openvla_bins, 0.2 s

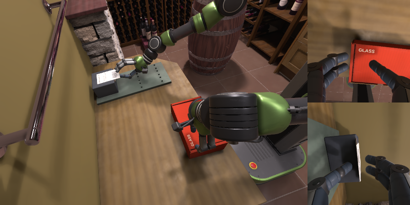R -174 -154 782, -90 40 -15, -13 -60 -79, 25, tips 0 -22 145, 12 21 147, -12 20 147. L 137 108 480, 9 62 78, -25 -75 62, 39, tips 0 29 145, 12 -28 146, -12 -27 146. Base. Camera 1410, -12 -61 -78

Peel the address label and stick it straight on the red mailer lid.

127 129 128 128 128 128 51 128 128 128 128 128 128 128 128 128 128 128 128 128 128 128 81 128 128 128 128 128 128 128 128 128 128 128 128
